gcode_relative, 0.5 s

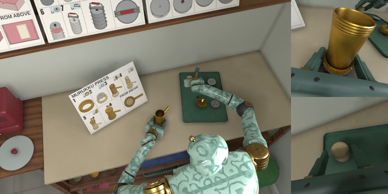R 733 -228 59, 69 -15 -70, -23 -97 -1, 56. L 544 55 17, 70 -61 -37, -66 -75 1, 67. Base. Camera -80 314 1467, 48 -14 -86, -33 -94 -3

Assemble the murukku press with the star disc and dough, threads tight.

T1 G91 G1 X6.4 Y-1.0 Z-9.5 A0.1 B-0.5 C-0.1 S55.7
T2 G91 G1 X0.0 Y0.0 Z0.0 A0.0 B0.0 C0.0 S56.3
